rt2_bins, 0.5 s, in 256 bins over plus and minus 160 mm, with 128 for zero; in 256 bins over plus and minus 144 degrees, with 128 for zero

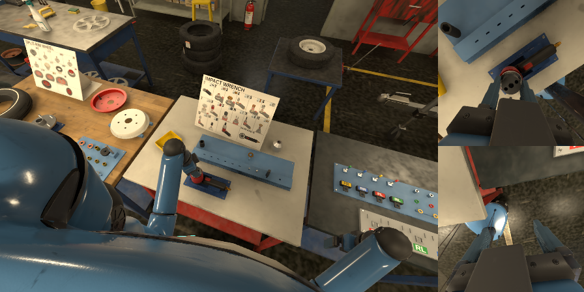R 292 -366 976, 0 0 -100, 0 -100 0, 94. L 405 260 962, 17 -18 -97, -71 -70 0, 43. Base. Camera 90 35 1724, 52 18 -83, 34 -94 1

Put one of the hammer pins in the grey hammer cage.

0 128 128 128 128 128 128 0 140 108 151 129 128 132 200 128 128 128
